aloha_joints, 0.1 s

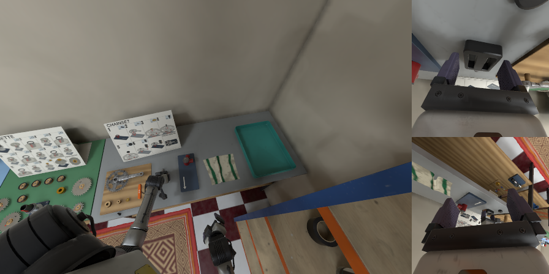R joints -11 15 -51 110 -1 -63 -42, 238 16 129, 30 36 -88, -94 -2 -33, 94. L joints -16 -7 31 93 -4 -52 19, 269 426 35, 28 30 -91, -74 67 0, 75. Torso joints 634. Base. Head 35 57. Camera 217 40 950, 44 31 -84, 58 -81 0
[-0.280, -0.114, 0.546, 1.615, -0.078, -0.914, 0.325, 0.80, -0.191, 0.260, -0.898, 1.912, -0.018, -1.098, -0.726, 1.00, 0.634, 0.000, 0.000, 0.000, 0.619, 0.999]

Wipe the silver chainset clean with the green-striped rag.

[-0.309, -0.132, 0.542, 1.727, -0.074, -0.992, 0.317, 0.80, -0.191, 0.261, -0.898, 1.912, -0.018, -1.098, -0.726, 1.00, 0.634, 0.000, 0.000, 0.000, 0.621, 1.000]
